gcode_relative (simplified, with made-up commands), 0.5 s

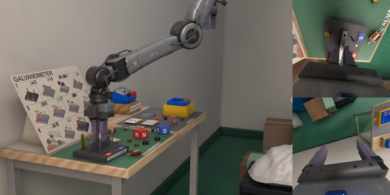R 392 -525 427, 0 0 -100, 0 100 0, 94. L 337 612 62, 0 0 -100, -100 -1 0, 18. Base. Camera -483 1720 452, 49 -85 -18, -87 -50 1

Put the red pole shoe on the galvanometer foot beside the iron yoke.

T2 G91 G1 X-3.8 Y-39.8 Z52.1 A-0.2 B-0.5 C-2.4 S57.5
